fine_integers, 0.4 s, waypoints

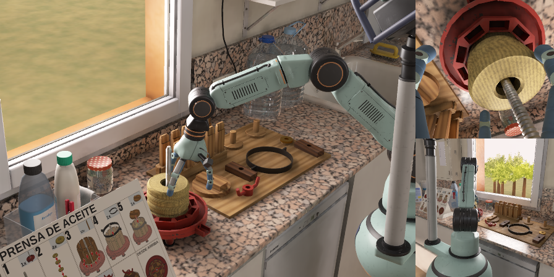R 483 425 152, 13 12 -98, 72 67 17, 137, tips 0 -76 147, 67 38 147, -66 39 147. Base. Camera -508 1570 1060, 55 -70 -45, -77 -64 4
48333,42516,15237,12295,28039,2455,13749,0,-7635,14723,6699,3835,14702,-6634,3851,14735,0,0,0

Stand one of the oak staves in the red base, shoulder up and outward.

49243,36100,17838,12775,27874,2370,10788,0,-6435,14653,5107,2918,14643,-5095,2978,14665,-3,-2,0
